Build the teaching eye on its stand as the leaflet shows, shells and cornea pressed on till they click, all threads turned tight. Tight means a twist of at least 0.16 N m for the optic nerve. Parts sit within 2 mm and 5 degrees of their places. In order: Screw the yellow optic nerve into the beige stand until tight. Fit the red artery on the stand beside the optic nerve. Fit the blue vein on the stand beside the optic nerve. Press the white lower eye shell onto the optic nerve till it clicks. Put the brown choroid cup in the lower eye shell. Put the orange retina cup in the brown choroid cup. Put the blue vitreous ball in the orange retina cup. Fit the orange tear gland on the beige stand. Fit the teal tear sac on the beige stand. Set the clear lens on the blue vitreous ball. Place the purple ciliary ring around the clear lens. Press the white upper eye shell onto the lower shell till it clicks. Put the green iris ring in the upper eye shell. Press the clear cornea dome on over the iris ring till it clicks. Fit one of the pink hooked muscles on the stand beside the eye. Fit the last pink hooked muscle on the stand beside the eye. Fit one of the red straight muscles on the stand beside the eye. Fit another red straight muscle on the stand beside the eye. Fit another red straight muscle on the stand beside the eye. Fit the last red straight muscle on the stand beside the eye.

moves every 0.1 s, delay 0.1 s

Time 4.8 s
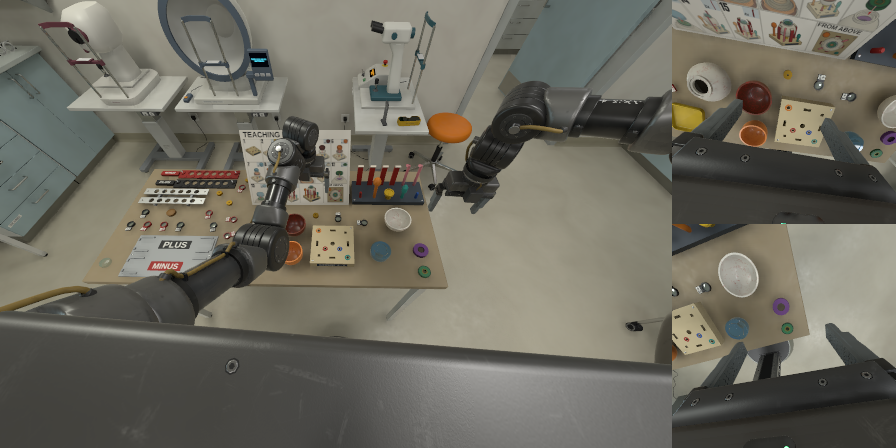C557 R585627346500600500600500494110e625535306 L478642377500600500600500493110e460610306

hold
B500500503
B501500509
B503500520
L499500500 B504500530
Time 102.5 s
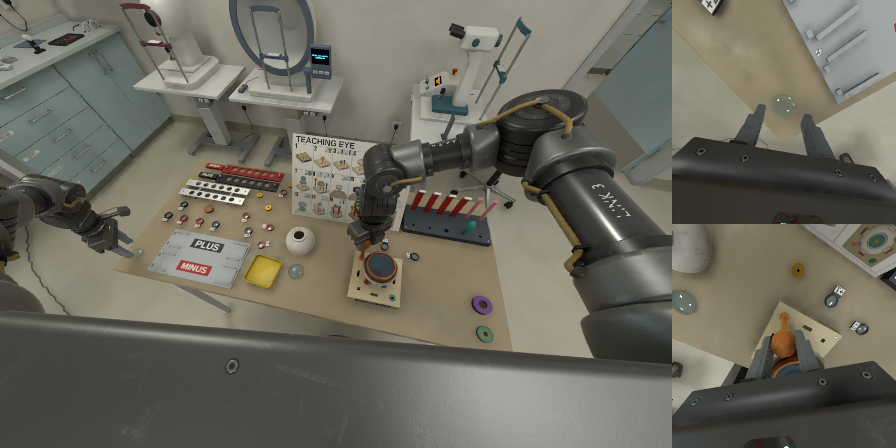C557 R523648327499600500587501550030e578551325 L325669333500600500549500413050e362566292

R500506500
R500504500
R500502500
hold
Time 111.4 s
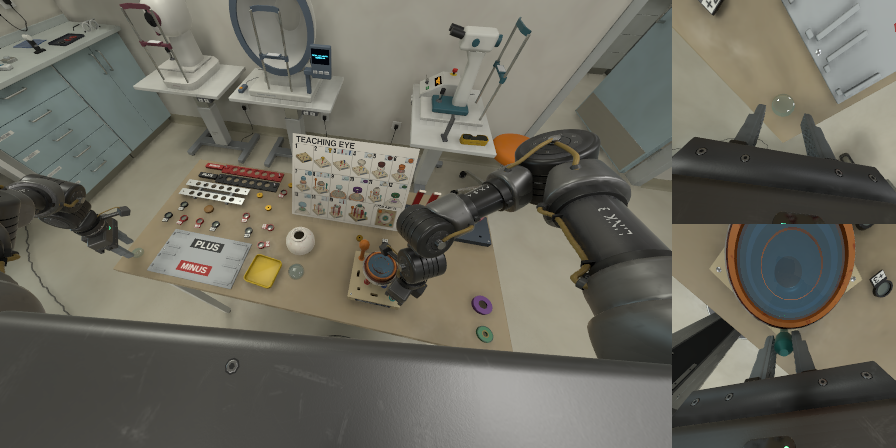C557 R545658294500600500564500577023e594564320 L325669333500600500549500413050e362566292

R500505500
R500504500
hold
hold
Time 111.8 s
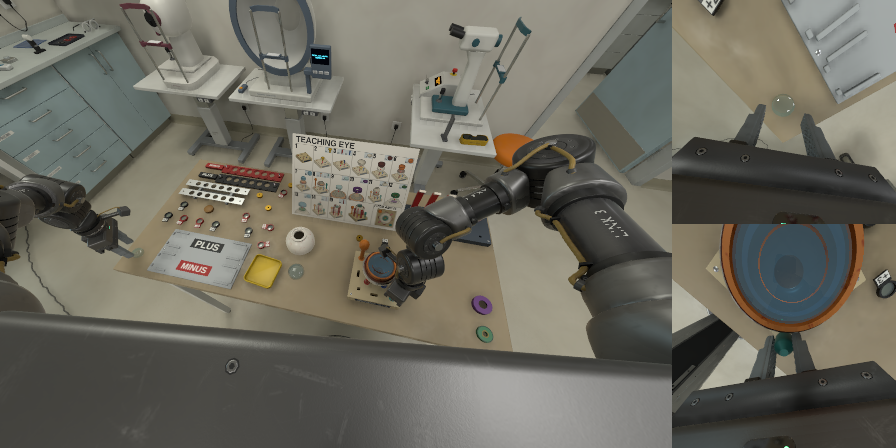C557 R545660294500600500564500577023e594565320 L325669333500600500549500413050e362566292

hold
L500509500
L500518501
L500523501
R501500500500500500510 L500519501500500500481
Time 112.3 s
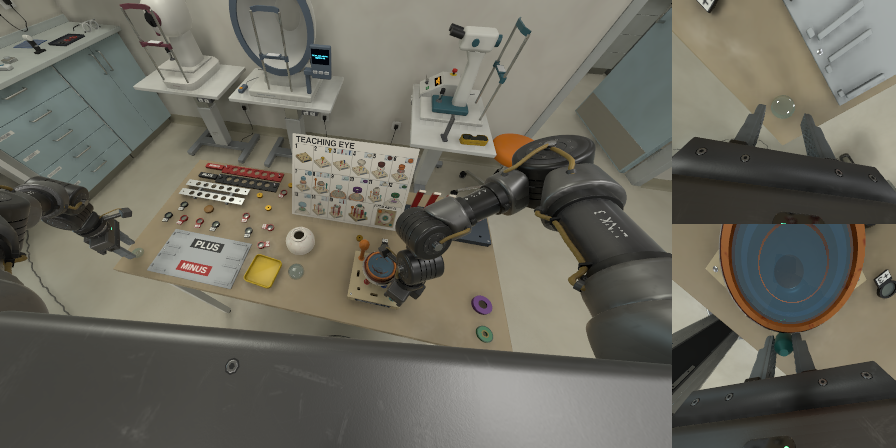C557 R545660294500600500564500577023e594566320 L325672333500600500549500413050e364569294

L500511500
hold
R500500499
R500499499 L500499500
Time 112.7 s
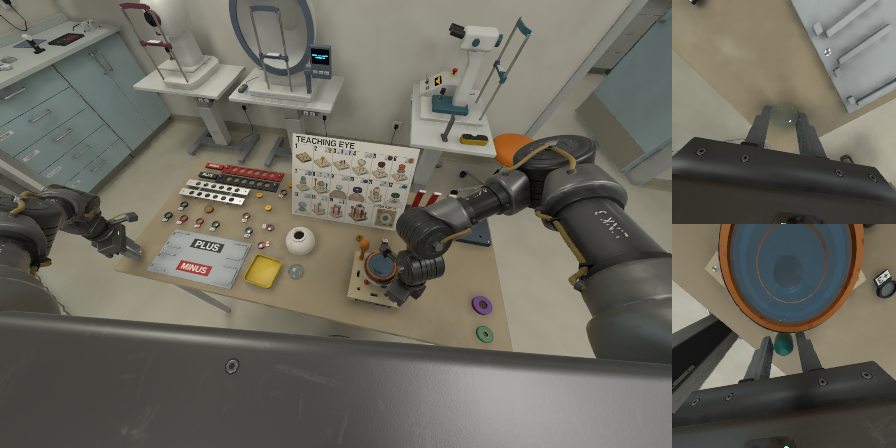C557 R545660294500600500564500577033e594565320 L325678333501600500549499413035e367575295

R500492500 L501492500500500501495
R501484500 L503483500
R505476497 L512475499
R511475492 L525472496
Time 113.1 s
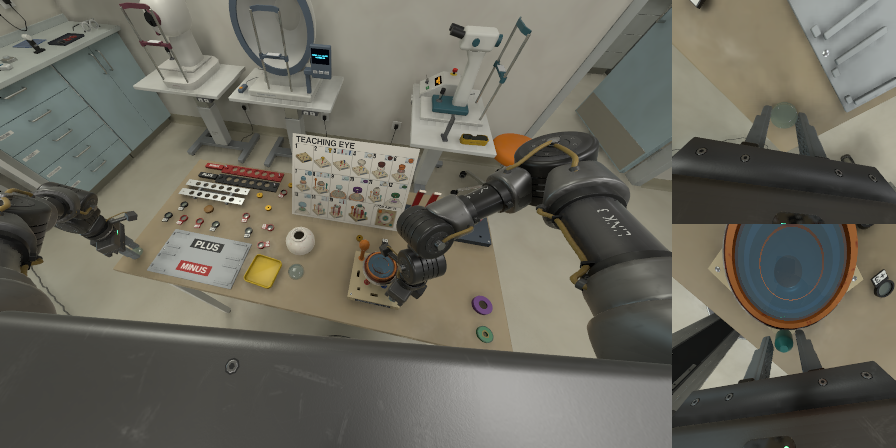C557 R545657294500600500564500577033e594563320 L325675333500600500549500413035e365571294

R526485490 L544474494
R540499489 L558477493500500499500
R555510492e564505470 L567482492
R562514496500500500535e574504459 L569484493
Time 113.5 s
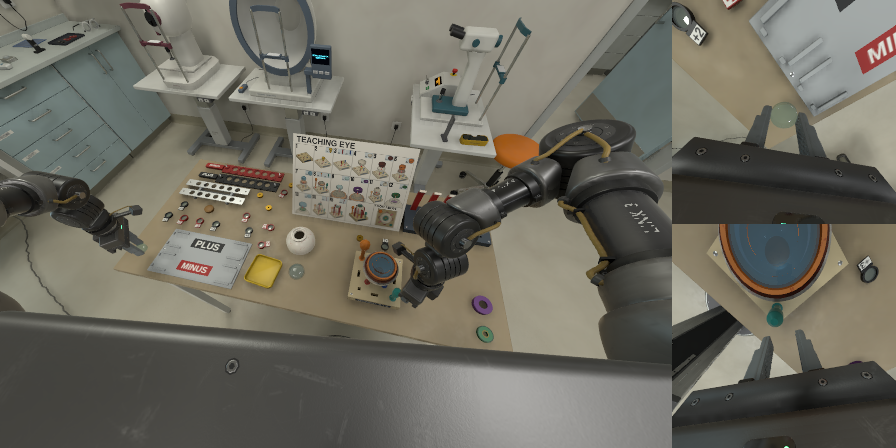C557 R554651291500600500564500577033e604559318 L340666332499600500550500413035e356558285

R567516499 L570487492
R566516500 L569488492e500493501
R566516501 L569489491e504493509
R566515501 L569489491
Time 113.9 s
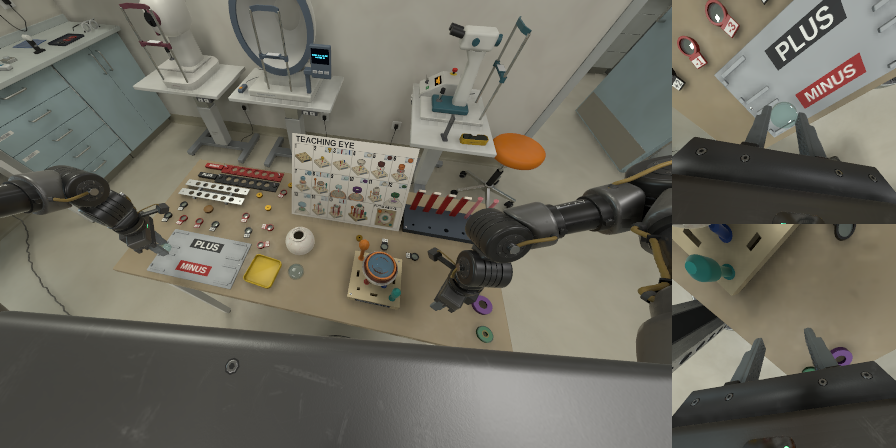C557 R577657290500600500564500577063e631560300 L365660329499600500550500413035e353554281

R566516500500500500500 L569490491
R564517499e536493441 L569490493
R557518499 L569490492
R546517499 L568490493
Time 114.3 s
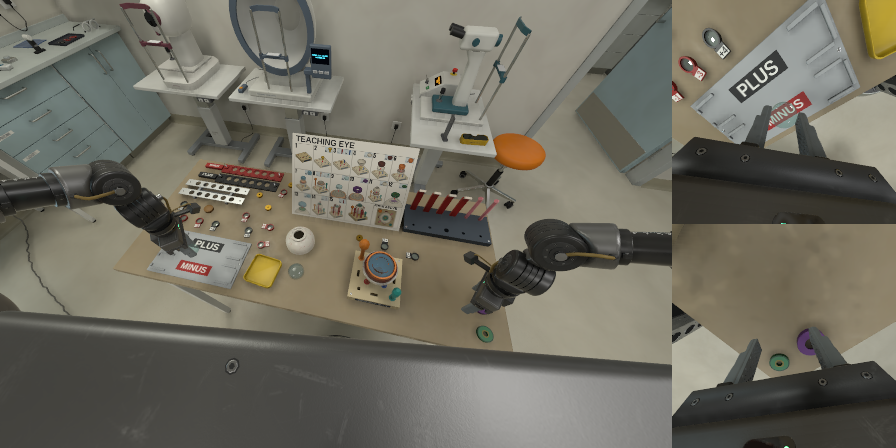C557 R602663291500600500564501576068e651558275 L391656326500600500550500413035e357553288

R529515499 L568490492
R514512500 L568490493e536503542
R504507501 L567490492e542500544
L568490492e549501545
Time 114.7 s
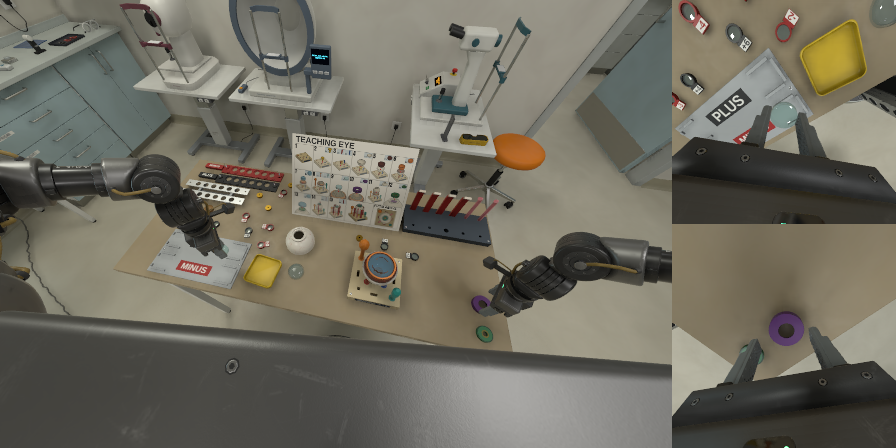C557 R615669290500600500564500577068e655559266 L417652323500600500550500413035e367555303

L568490492e557497545
L568490492e563490544
L568489492e568489540
L568490491e571491534
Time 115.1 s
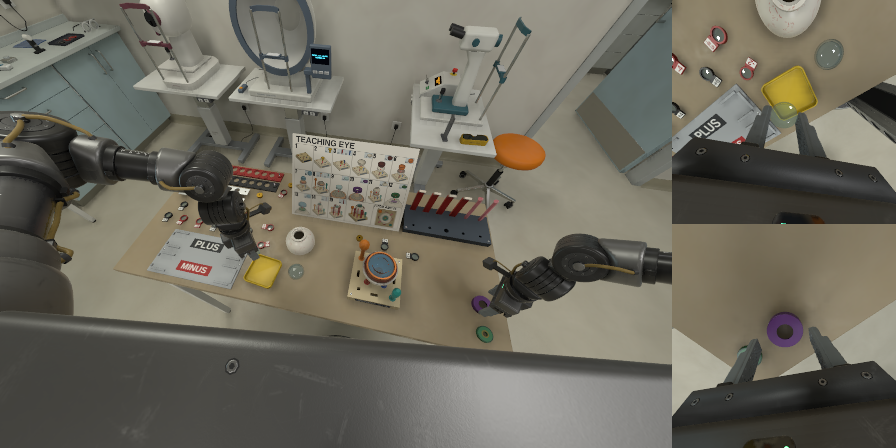C557 R615670290500600500564500577068e655559266 L443648321500600500550500413035e388554320

L569490491e575487529
L568489492e577485522
L568490492e574487516
L568489492
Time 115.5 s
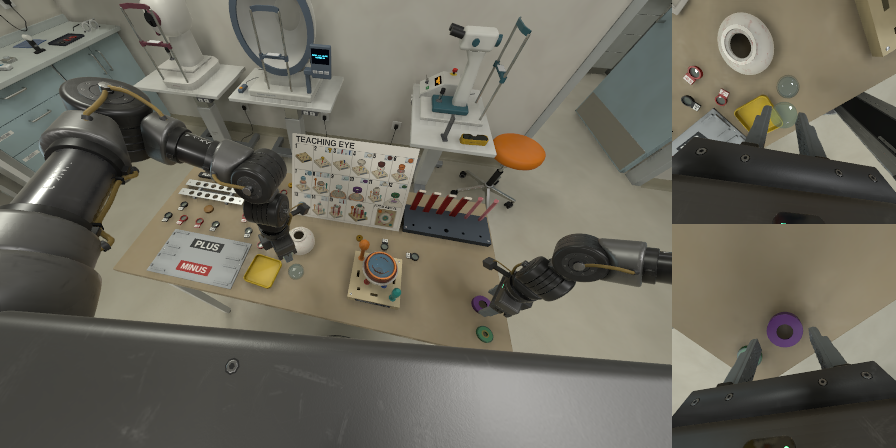C557 R615670290500600500564500577068e655559266 L469645318499600500550500413035e416549332

L568491492
L568489492
L568490492e568490494
L567491492e568482489
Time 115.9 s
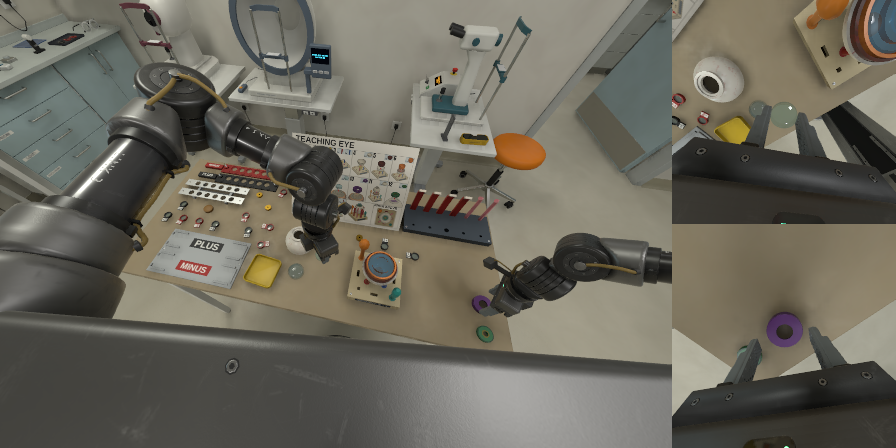C557 R615669290500600500564500577068e655559265 L495640315500600500550500413035e443546334

L568491492501500499500e567484484
L567494491e562492481
L559499492
L547505494
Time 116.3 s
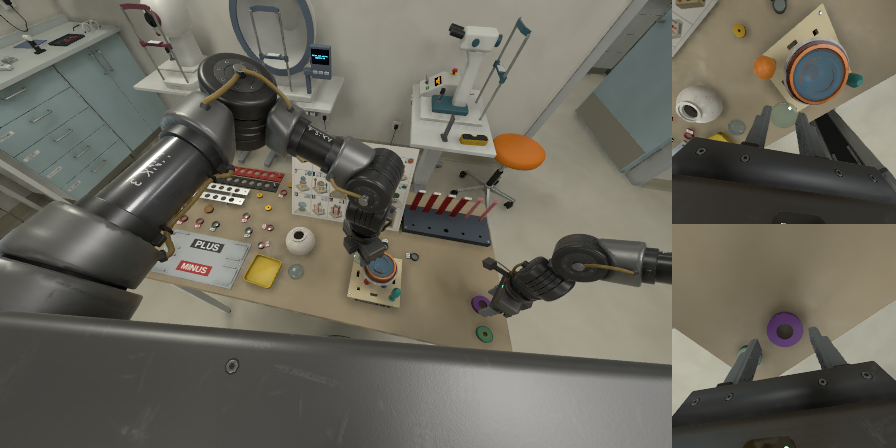C557 R615670290500600500564500577068e654559266 L520638312500600500550500413035e469542329

L528509497
L512511499
L502508500
hold
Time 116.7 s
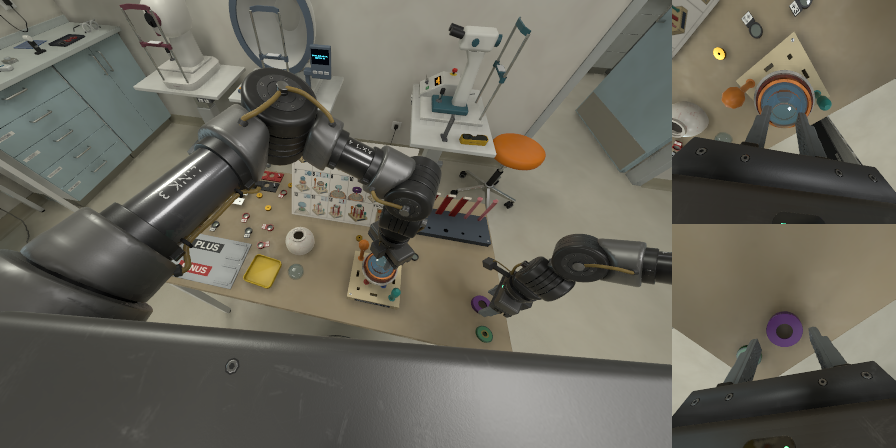C557 R615670290500600500564500577068e654559266 L533640311500600500550500413035e480545324

hold
hold
hold
L500501500
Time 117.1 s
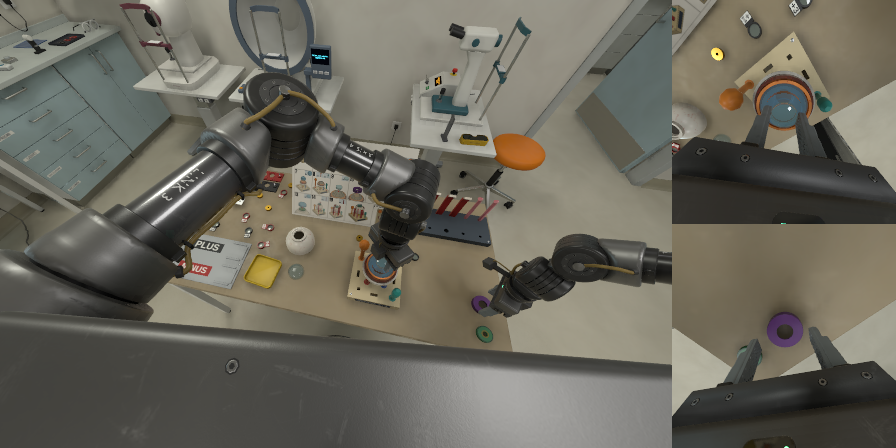C557 R615670290500600500564500577068e655559266 L534641311500600500550500413035e481546324

L499504500
L499506500
L499506500
L500504500
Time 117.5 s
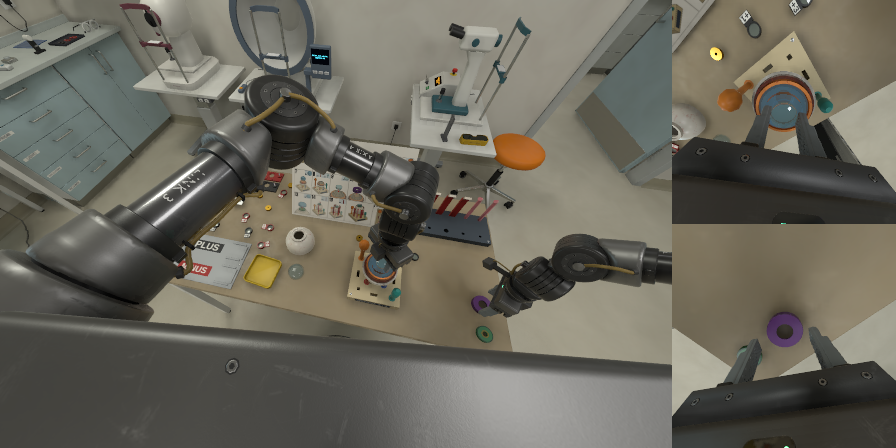C557 R615670290500600500564500577068e655559266 L534643311500600500550500413035e481547324

hold
hold
L499500500
hold
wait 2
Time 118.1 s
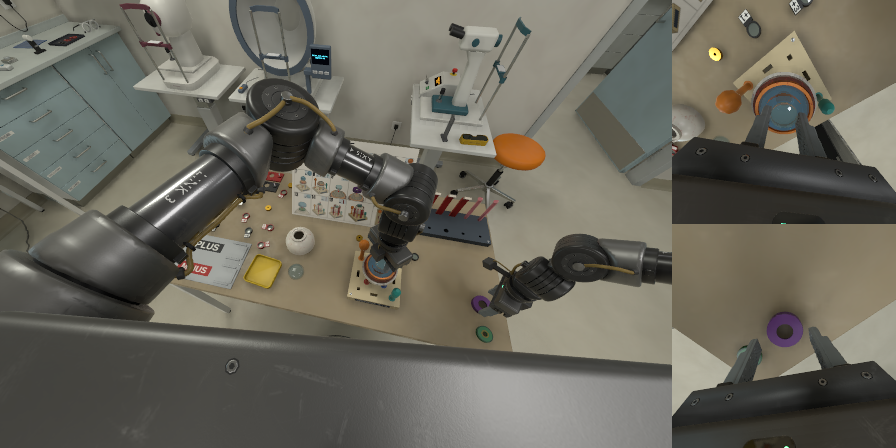C557 R615670290500600500564500577068e655559266 L534644311500600500550500413035e481547324

R500509501
R500518501
R500522501
R500518500500500500484e497515500 L500500500500500500510
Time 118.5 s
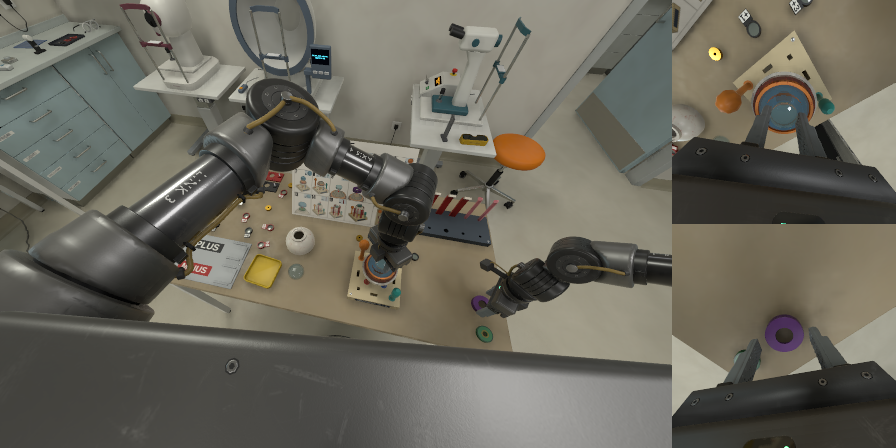C557 R615674291500600500564500577068e654561267 L534644311500600500550500413035e481547324

R500511500
hold
hold
R500500499 L500499500
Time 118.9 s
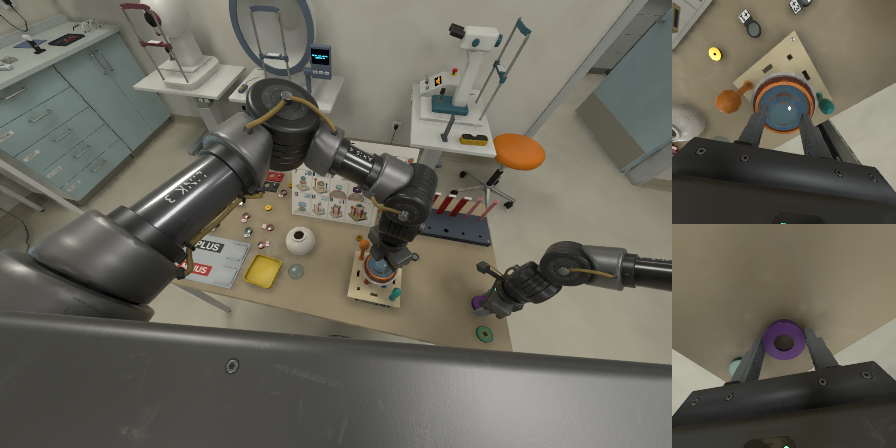C557 R615678291500600500564500577056e653565267 L534643311500600500550500413045e481547324

R500493500500500500494 L500492501
R498484500 L498484501
R490470503 L491479504
R479460505 L481482509
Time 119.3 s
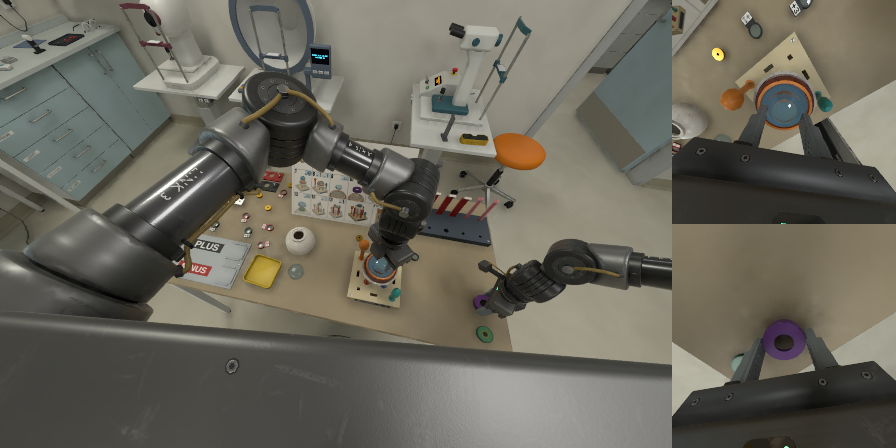C557 R615674291500600500564500577055e653563266 L533640311500600500550500413045e480545324

R463458509 L467495517500501500500
R451462512 L455510525500503500500e459500516
R443467515e471492556 L447521529499507500500e454506517
R440469515e464490562 L444525532499510500540
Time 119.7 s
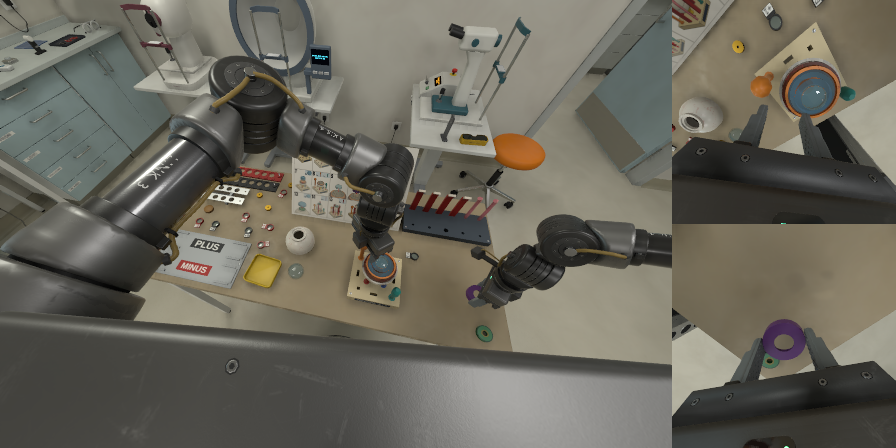C557 R601659294500600501564500577055e651559273 L520639318500600501547500412045e469542329

R439471514e455487565 L442524531500513500540
R439473513 L442523531500515500540
R438474513 L442522530500516501540
R438475514e435476556 L443522531500516500535
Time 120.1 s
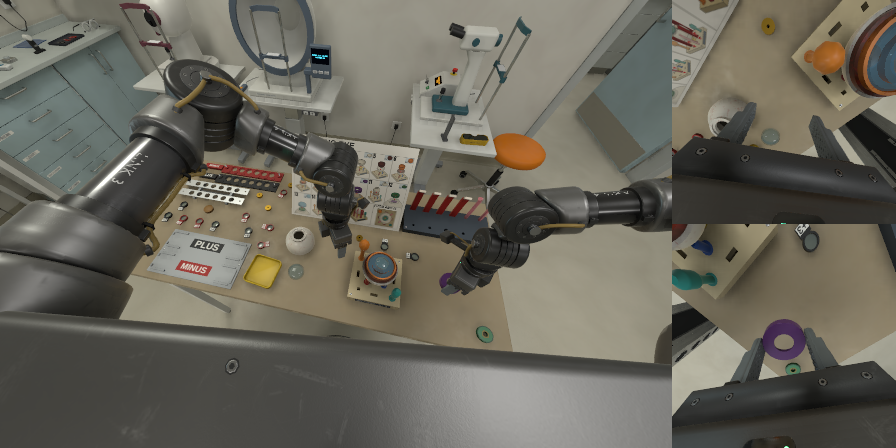C557 R578648299500600500564500577055e636555296 L499648329500600500531499405082e450545333

R438476515e432471550 L444524531501515500500
R439478516e432473542 L445524531501514500500
R438480516 L452524527500510500500e461519497
R439483516 L461521521500506500500
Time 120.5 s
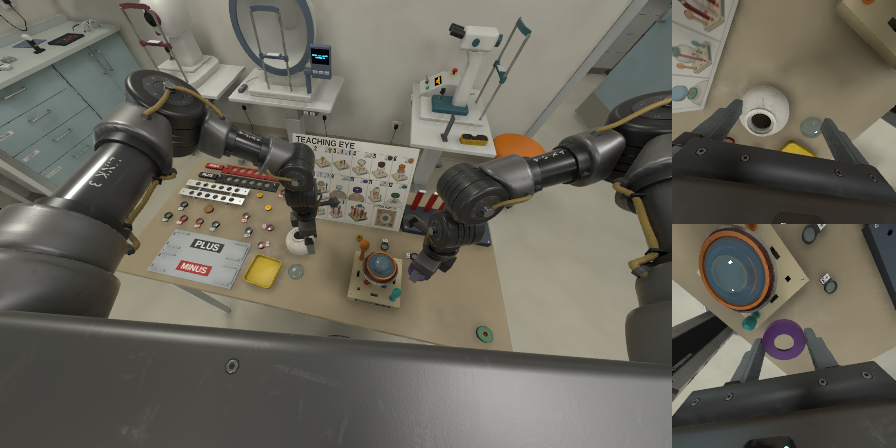C557 R555640305500600500564500577055e611546315 L478658341500600500512500401110e433549334

R448491514 L476518513
R458499512 L487513507
R476507507 L496507503
R490510504
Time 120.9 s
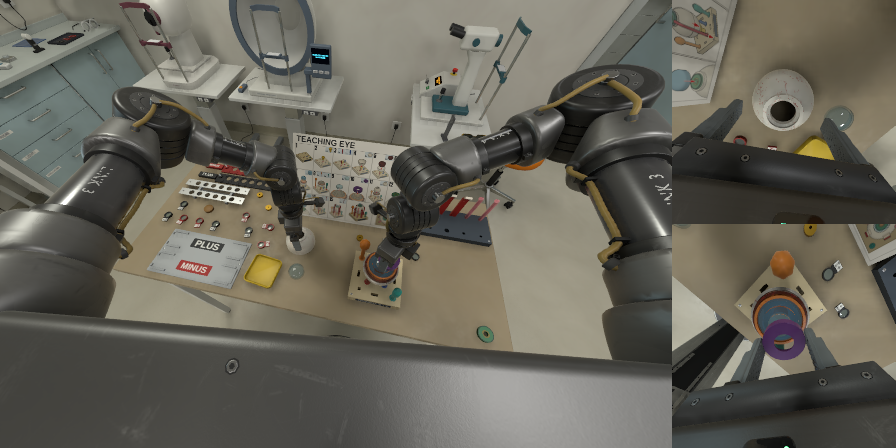C557 R536636310500600500564500577055e591542323 L469664346500600500509500400110e424554333

R499508501
hold
hold
L500500499500501500500
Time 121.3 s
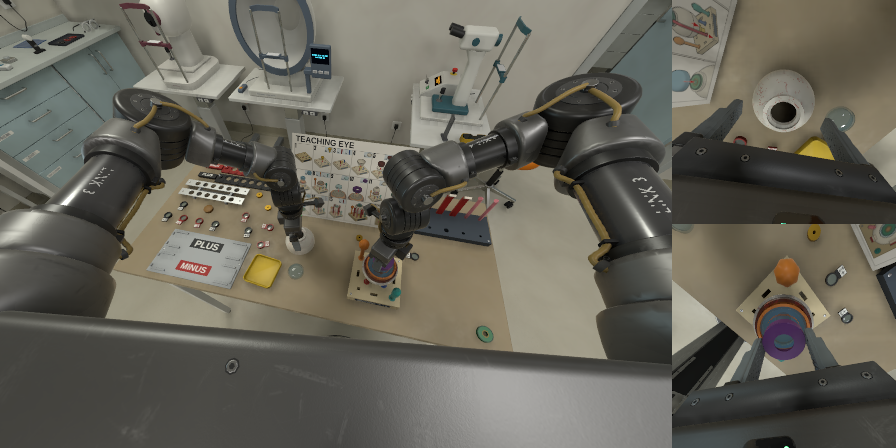C557 R534639311500600500564500577055e587545324 L468664346500600500509500400110e423555333

hold
hold
R500501500
R499503500501500500500
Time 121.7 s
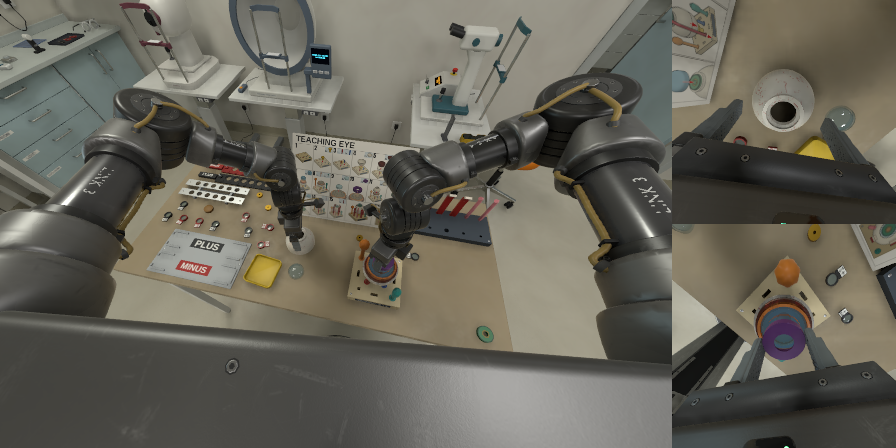C557 R534639311500600500564500577055e588545324 L469664346500600500508500400110e423555333

R499504500502500501500
R499505500
R500505500
R500505500
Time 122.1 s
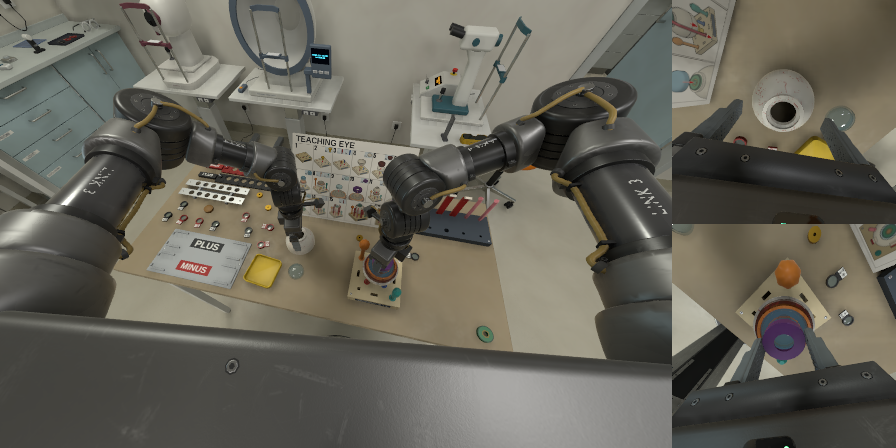C557 R534640311499600502564499577055e588546324 L469664346500600500508500400110e424555333

R500505500
R500504500
R500503499
hold
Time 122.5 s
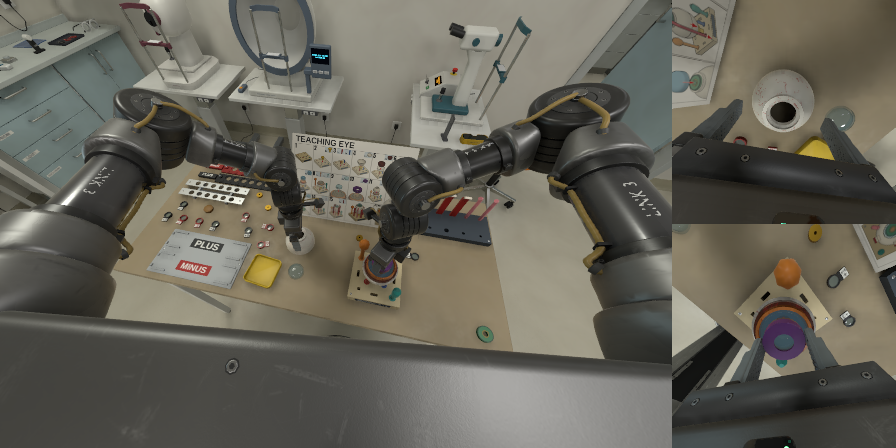C557 R534642311499600502564499577055e587548324 L469664346500600500508500400110e423555333

hold
R500501500
hold
L500501500
L500508501
L500516501e501517498
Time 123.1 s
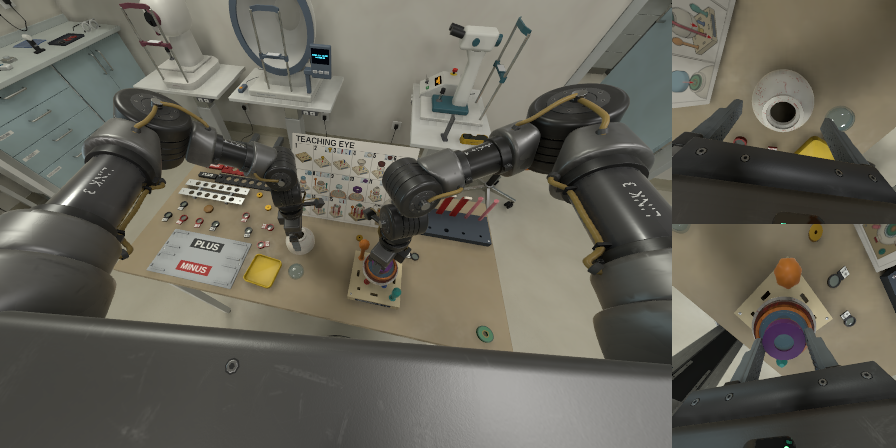C557 R534642311499600502564499577055e588548324 L469664346500600500508500400110e423555333

L500526501e501527496
L500531500e502530495
L500528500
R500501500500500500510 L500520500501500500481
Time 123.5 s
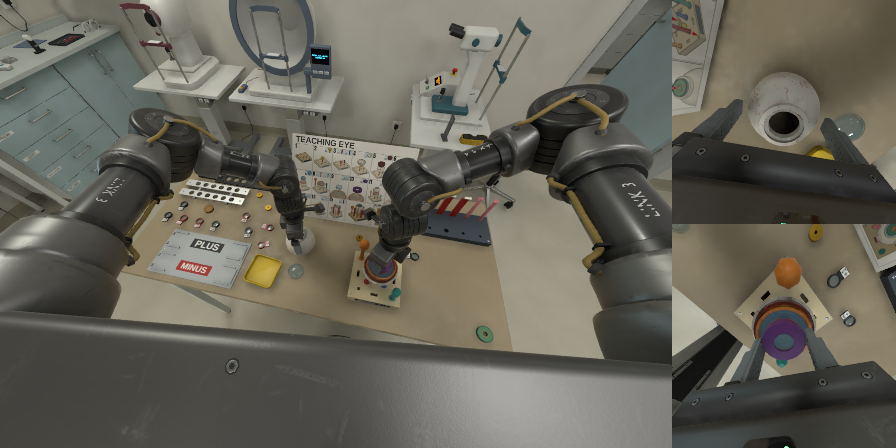C557 R534643311499600502564499577055e588548324 L469673346500600500508500400110e424564331

hold
L500504499
L500500500
hold
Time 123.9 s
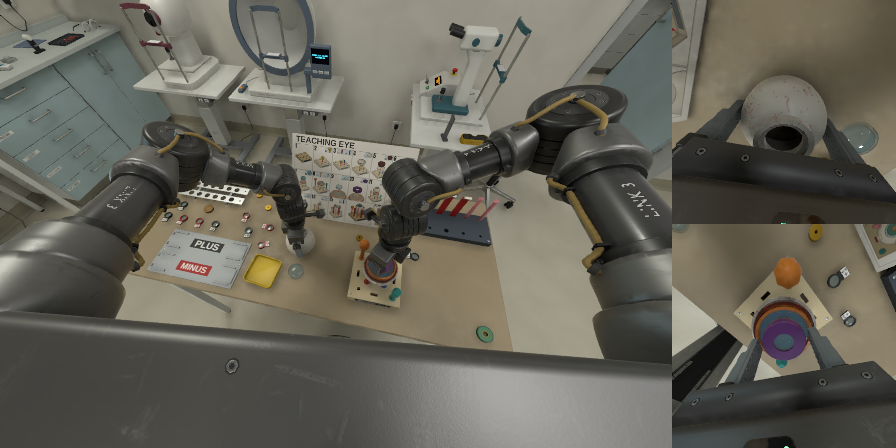C557 R534643311499600502564499577065e587548323 L469678346500600501508501400103e425568331

hold
R500498500 L500499500
R500491500 L500492500
R502483499 L502483499
R508477496 L507468494
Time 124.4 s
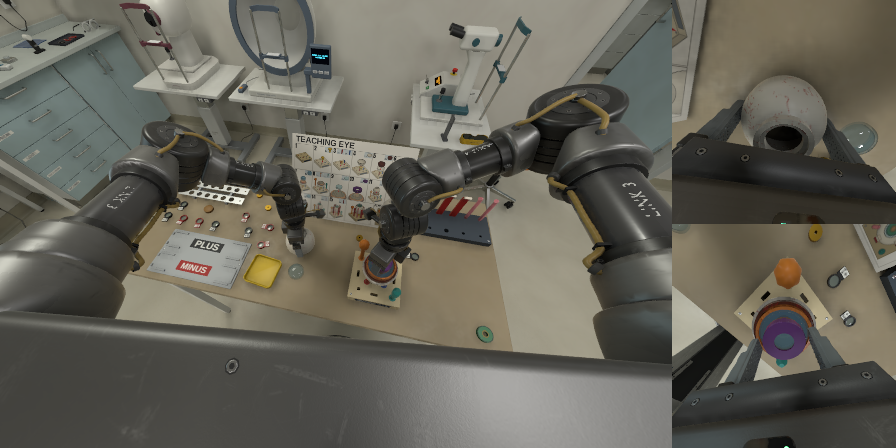C557 R534642311499600502564499577065e588547323 L469677346500600500508500400103e425567331

R517479491 L515457486
R531493484e527491492 L526453478e510470506
R543510479 L536457471e522473506
R553524475 L543462468e531478505
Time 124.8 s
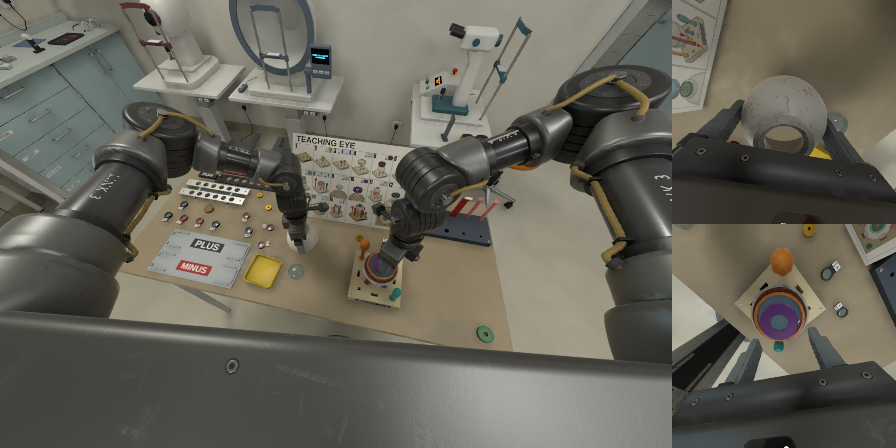C557 R540635308499600502564499577065e594542322 L474663342500600501508501400103e425558332

R557529472499500500492 L547464469e538480504
R559528470 L549465471499500500500e541479502
R559524469 L549464473
R559520468500500499500 L550464475
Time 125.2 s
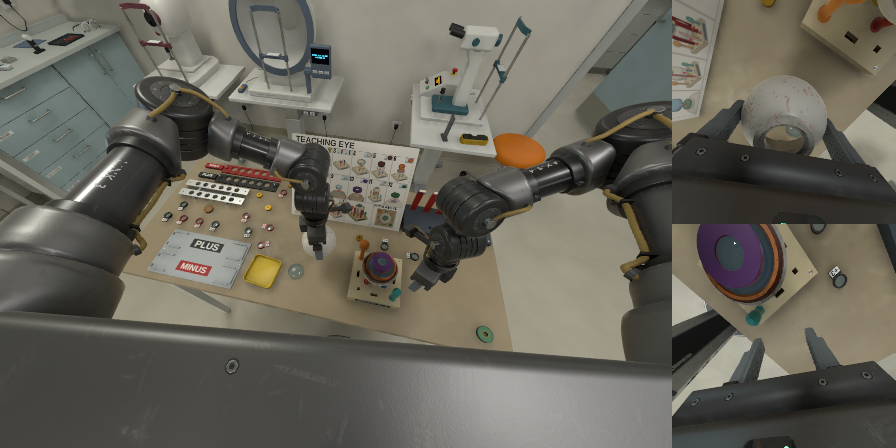C557 R560645298499600501564500577057e613550313 L491649330500600501508501400103e438550334

R560521466 L552466476
R559522466 L553468476e553471490
R559524466 L553470476e554468486
R557527467499500500500 L553477476e555476482
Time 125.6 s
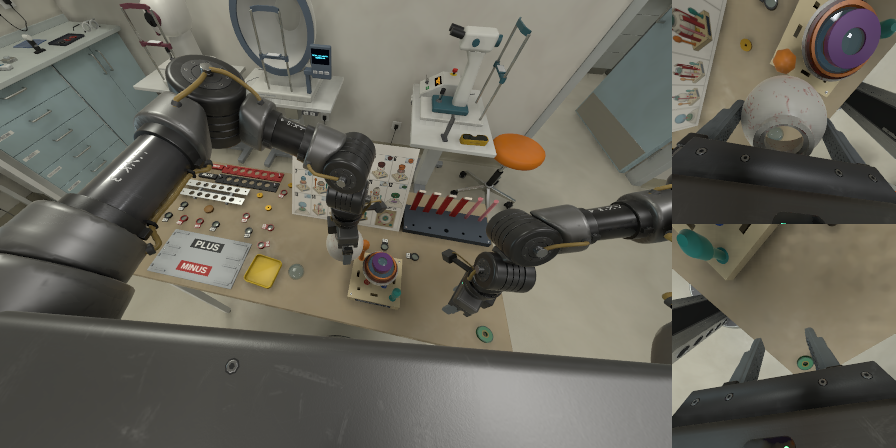C557 R583653286500600501564500577057e639558292 L510636321500600500508500400103e456542332

R555528467 L551485476
R548529471 L542502480
R539526476 L530517486
R525521486 L516531492
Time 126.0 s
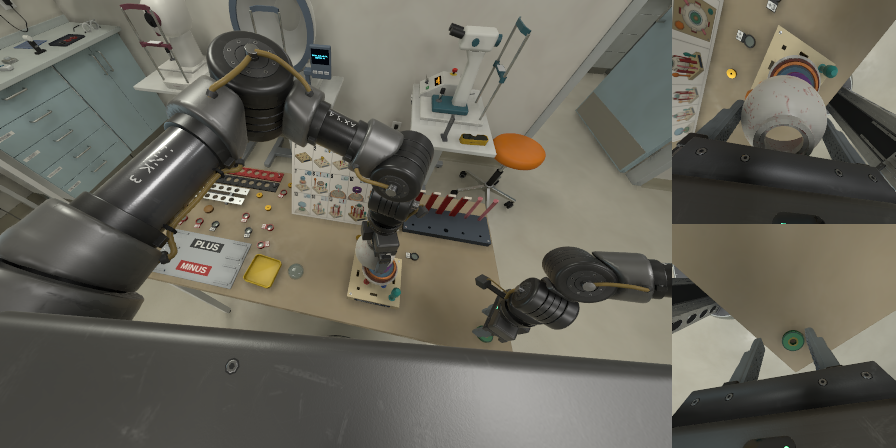C557 R603664274499600500564501576057e655561263 L529630313500600500508500400103e475536326

R512515493500500499500 L507535498
R503508499 L501530500e504527499
R499503500 L499519501
L499508499
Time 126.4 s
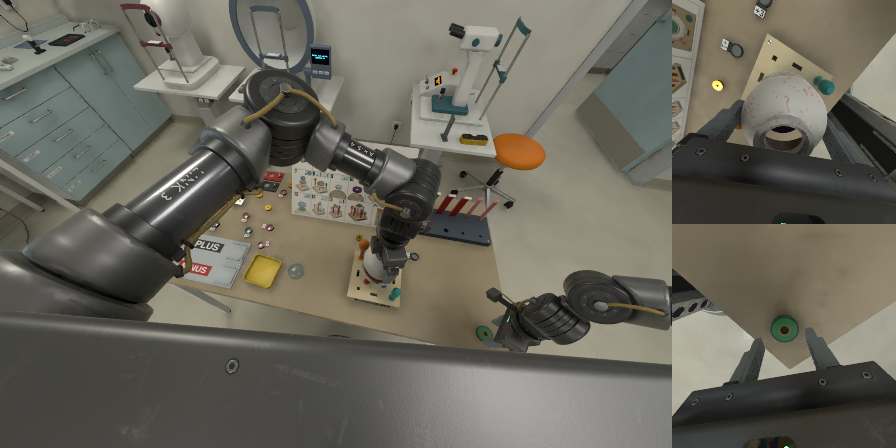C557 R611670270500600500564500577057e658562254 L534642311500600500508500400103e481546324

hold
L500500499
hold
hold
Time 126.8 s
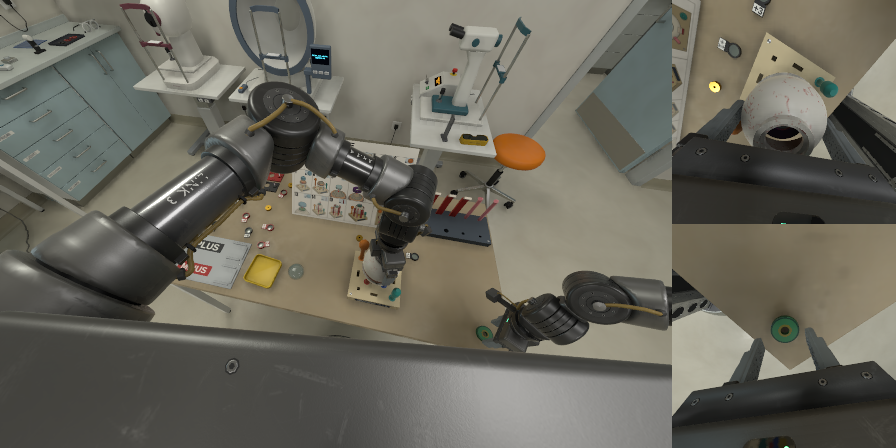C557 R611671270500600500564500577057e658562255 L534644311500600500508500400103e481548324

hold
hold
R499499500 L499499500
hold
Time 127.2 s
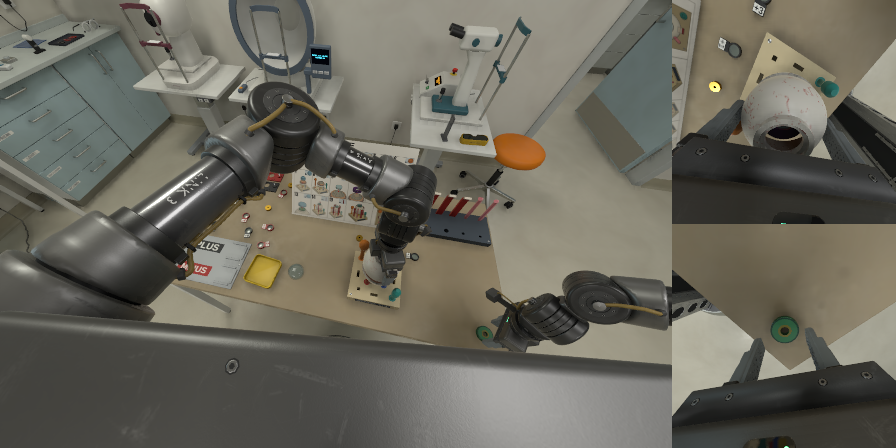C557 R611671270500600500564500577057e658562254 L534645311500600500508500400103e481548324

hold
hold
L500501500
L500503500
L500504499
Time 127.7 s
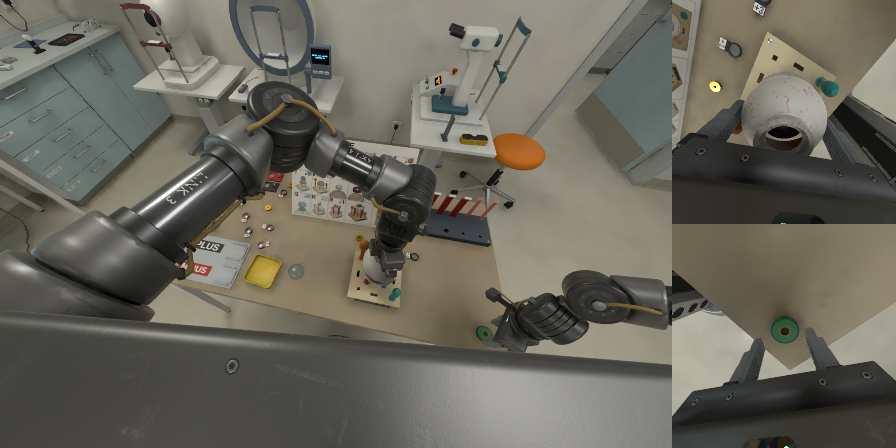C557 R610670270500600500564500577057e658562255 L534645311500600500508500400103e481548324

L500505500
L500505500
L499506500
L499506499
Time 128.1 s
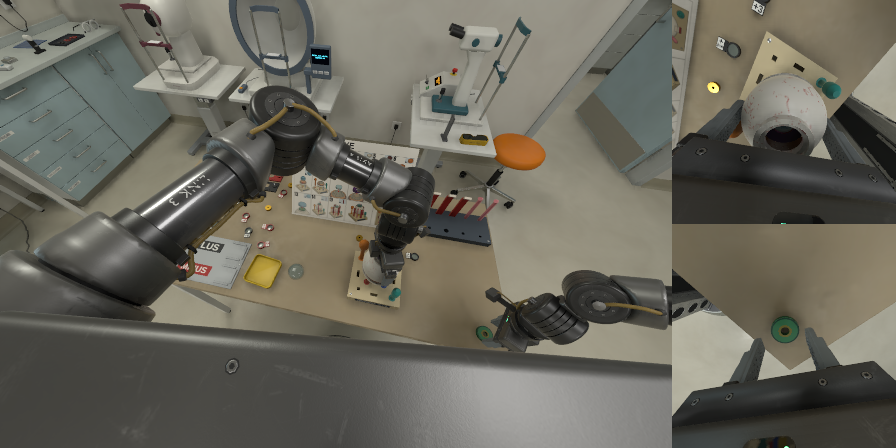C557 R610670270500600500564500577057e658562255 L534647311500600500508500400103e481550324

L499506500
L500505500
L500505500
hold
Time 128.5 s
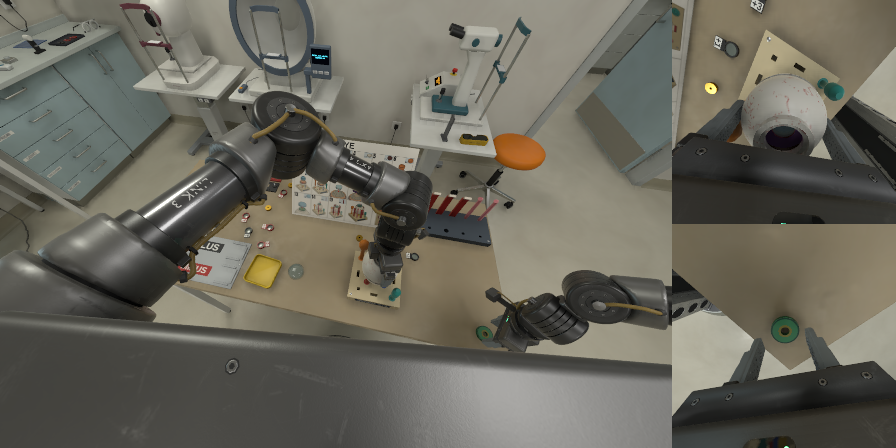C557 R610670270500600500564500577057e658562255 L533649311500600500508500400103e481552324

L500502500
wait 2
L499503500
L499505500
L499508500
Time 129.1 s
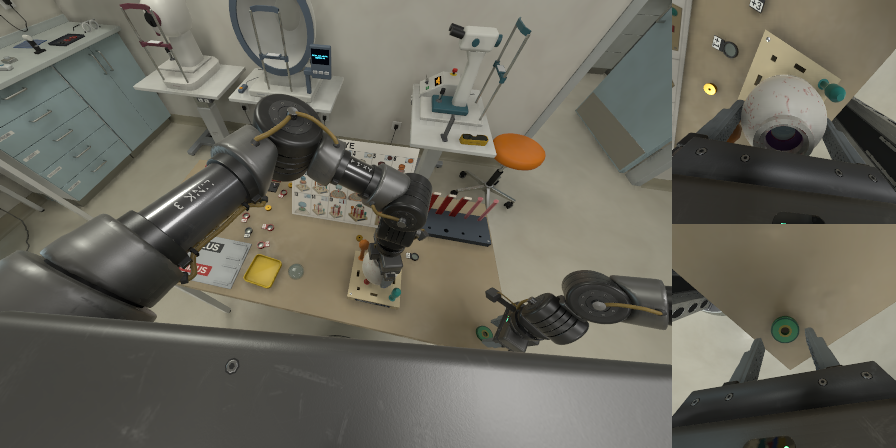C557 R610670270500600500564500577057e658562255 L534650311500600500508500400103e481552323

L499510500
L499511500
L499509500
L499505500
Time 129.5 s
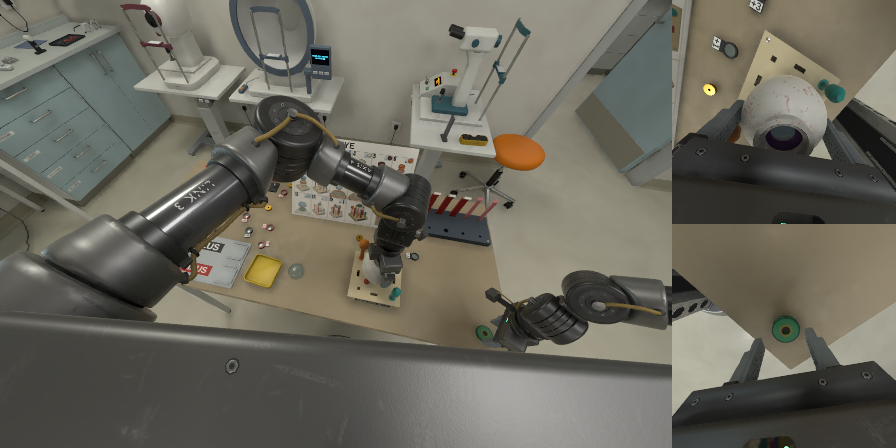C557 R610671270500600500564500577057e658562255 L534650311501600501508500400103e481553324

L499501500
L499499500
L499498500
L499497500
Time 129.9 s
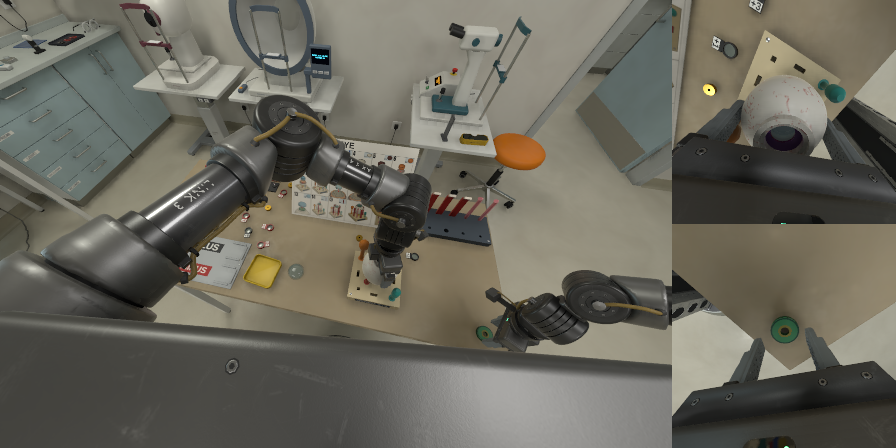C557 R610670270500600500564500577057e658562255 L534650311500600500508500400103e481553323

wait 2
R500508500
R500516501
R500520501
R499516500500500500482 L499498500500500501510
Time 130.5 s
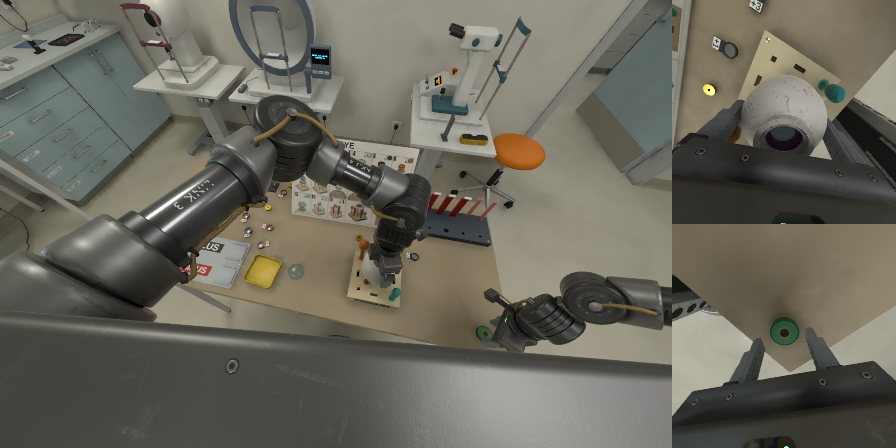C557 R611673270500600500564500576057e657563255 L534650311501600500508500400103e481553323

R499510499
hold
hold
hold
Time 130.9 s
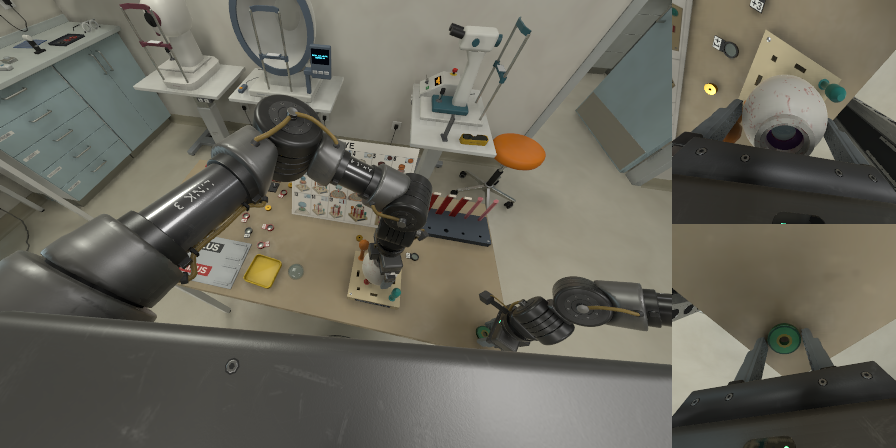C557 R611678270500600500564500576044e656566257 L534650311500600500508500400110e481552323

L500500500
R500498500500500500495 L500499500
R499491501 L500492500
R498481502 L498484499
R490467506 L492473499
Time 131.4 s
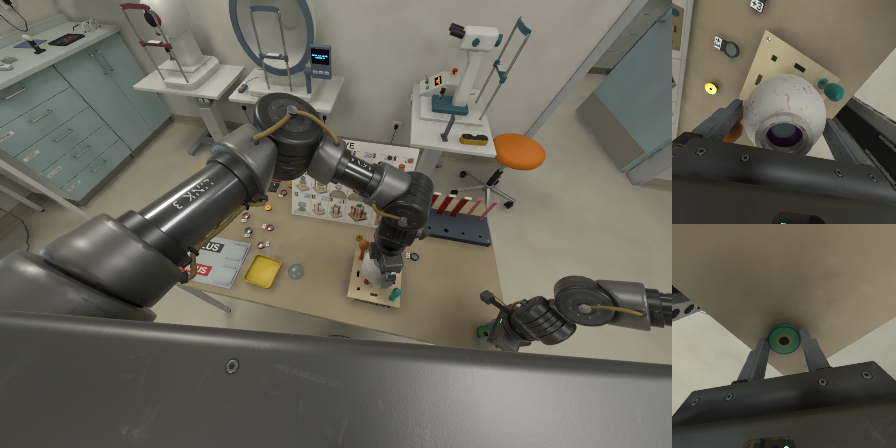C557 R610676270500600500564500577044e656565256 L534648311500600500508500400110e481552323

R481457512 L483469499e482475509
R466456522500500500500 L469477500e472480514
R455461530 L455492501499500500460
R447467534 L445510503499500500460
